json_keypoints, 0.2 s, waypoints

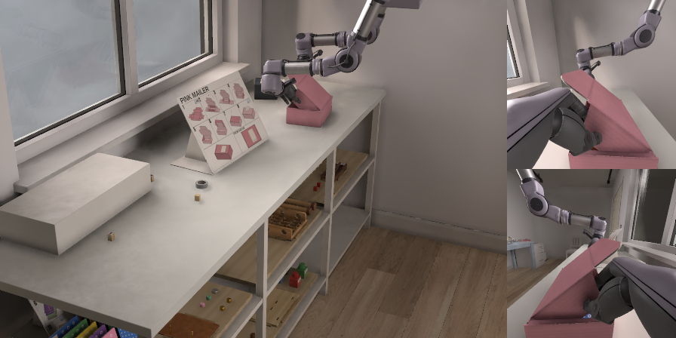R 377 -105 888, -48 44 -76, 35 89 29, 0, tips 16 40 123, 21 53 125, 5 54 125, -11 49 122, -29 50 109. L 377 107 891, -48 -43 -77, -34 89 -29, 1, tips 18 -37 124, 21 -52 125, 5 -53 125, -11 -52 124, -28 -49 110. Base. Camera -259 2799 1793, 27 -87 -41, -95 -30 1
{"right": {"points": [433.8, -157.0, 979.9, 373.1, -113.5, 885.4, 380.1, -95.7, 891.2], "thumb": [15.5, 40.5, 123.1], "index": [20.9, 52.5, 124.8], "middle": [5.0, 54.4, 125.0], "ring": [-10.9, 49.1, 122.2], "little": [-28.7, 49.9, 108.8]}, "left": {"points": [435.0, 158.6, 982.8, 373.8, 116.4, 888.0, 380.9, 97.9, 894.0], "thumb": [17.8, -36.8, 124.3], "index": [20.8, -52.1, 125.4], "middle": [5.0, -52.9, 124.9], "ring": [-11.2, -52.4, 124.1], "little": [-28.4, -48.7, 109.6]}, "base": [0.0, 0.0, 0.000]}

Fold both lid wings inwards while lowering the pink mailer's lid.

{"right": {"points": [431.5, -157.5, 980.0, 371.6, -113.2, 885.4, 378.7, -95.5, 891.3], "thumb": [20.7, 74.0, 105.2], "index": [18.9, 33.7, 115.8], "middle": [5.0, 35.5, 112.0], "ring": [-10.9, 47.1, 121.2], "little": [-28.7, 50.7, 109.7]}, "left": {"points": [435.9, 161.7, 983.5, 375.8, 118.4, 888.5, 383.5, 99.2, 894.8], "thumb": [17.8, -36.2, 124.1], "index": [20.8, -52.7, 125.3], "middle": [5.0, -53.6, 124.8], "ring": [-11.2, -52.0, 124.3], "little": [-28.4, -49.7, 109.6]}}
